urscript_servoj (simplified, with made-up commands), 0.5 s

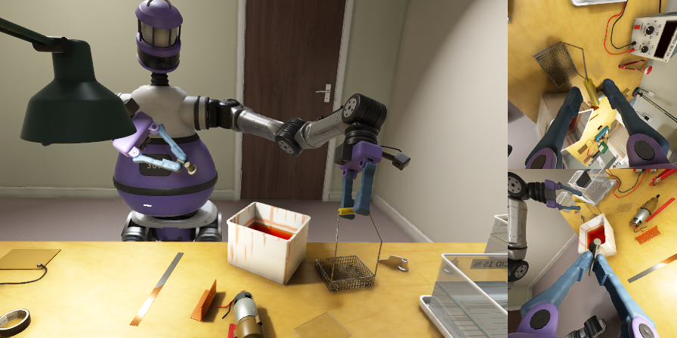R joints 88 -5 -65 46 -76 55 -163, 630 185 210, 16 86 -49, 50 -50 -71, 2. L joints 79 43 -33 42 66 -80 83, 709 524 153, 60 -20 -78, 80 16 57, 36. Torso joints 47. Camera 1204 307 386, -95 5 -31, 4 100 4
right: servoj([1.5323, -0.0916, -1.1377, 0.8091, -1.3255, 0.9551, -2.8459])
right: rq_move(250)
left: servoj([1.3761, 0.7458, -0.5822, 0.7323, 1.1446, -1.3945, 1.4503])
left: rq_move(164)
set_torso([0.047])

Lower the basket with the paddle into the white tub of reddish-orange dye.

right: rq_move(254)
left: servoj([1.3759, 0.7461, -0.5817, 0.7315, 1.1451, -1.3952, 1.4492])
left: rq_move(255)
